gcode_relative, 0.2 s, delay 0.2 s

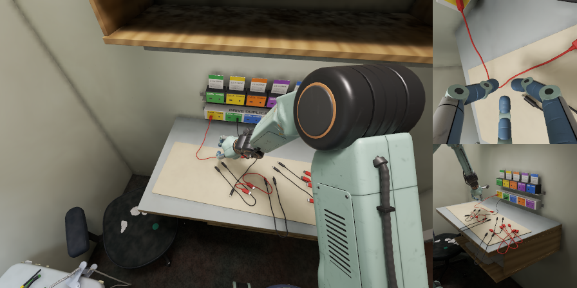R 542 265 927, 46 47 -76, -65 -41 -64, 22, tips 0 -19 146, 17 10 146, -16 9 146. Base. Head 8 50. Camera 46 220 1555, 64 9 -77, 14 -99 0

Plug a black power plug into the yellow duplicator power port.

G91 G1 X-14.2 Y-12.8 Z-14.2 A0.3 B-4.9 C1.8 S22.1
